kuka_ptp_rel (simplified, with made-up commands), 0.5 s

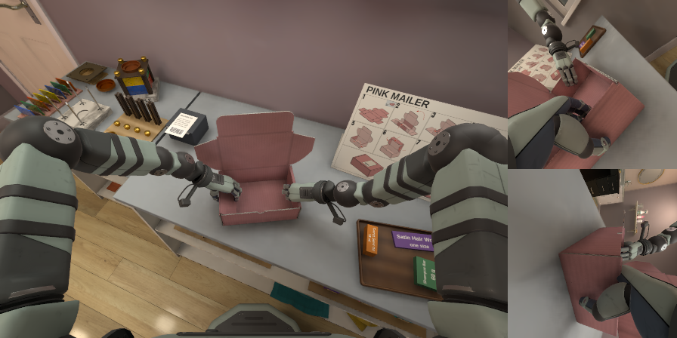R joints 99 21 7 94 -41 6 -129, 512 -128 33, 59 10 -80, -10 99 6, 4, tips 15 32 103, 20 47 104, 4 49 103, -10 49 102. L joints 101 21 28 87 -5 -20 -97, 487 90 40, 1 0 -100, -9 100 0, 42, tips 13 -17 104, 17 -71 105, 4 -72 105, -10 -69 102. Torso joints 767. Base. Head 0 54. Camera 123 0 711, 58 0 -81, 0 -100 0

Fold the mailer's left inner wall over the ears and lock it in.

R: PTP_REL {A1 0.02, A2 -0.01, A3 -0.01, A4 0.06, A5 0.00, A6 0.04, A7 -0.03}
R: GRIP(0.3)
L: PTP_REL {A1 0.84, A2 -0.72, A3 -0.84, A4 -0.18, A5 1.24, A6 -0.18, A7 0.14}
L: GRIP(21.3)
L: SET_thumb({thumb_x 0.2, thumb_y -2.3, thumb_z 0.1})
L: SET_index({index_x 0.4, index_y 2.7, index_z 0.2})
L: SET_middle({middle_x 0.2, middle_y 2.3, middle_z -0.6})
